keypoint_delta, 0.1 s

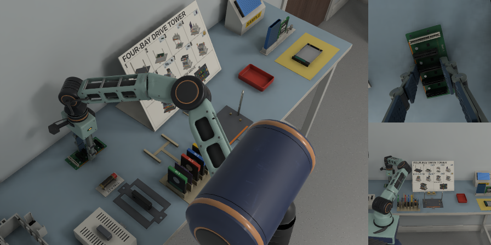R -277 1188 870, 1 100 1, -75 0 66, 41. Base. Camera 1212, 3 76 64, 100 -4 0

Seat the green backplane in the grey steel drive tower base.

R500495500493501506507501494 B500500500
